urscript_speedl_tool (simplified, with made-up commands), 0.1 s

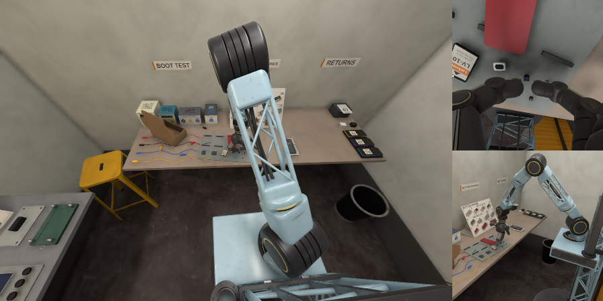R 90 803 628, 3 100 1, 97 -3 25, 10, tips 0 -18 158, 30 125 157, 0 15 160, -30 125 157. Camera 1639, 0 79 61, 100 0 0

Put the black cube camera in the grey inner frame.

speedl(in_tool([-0.004, -0.003, 0.036, 0.03, 0.01, 0.00]), a=5)
rq_move(238)
set_thumb([0.000, 0.000, 0.000])
set_index([0.000, 0.000, 0.000])
set_middle([0.000, 0.000, 0.000])
set_ring([0.000, 0.000, 0.000])
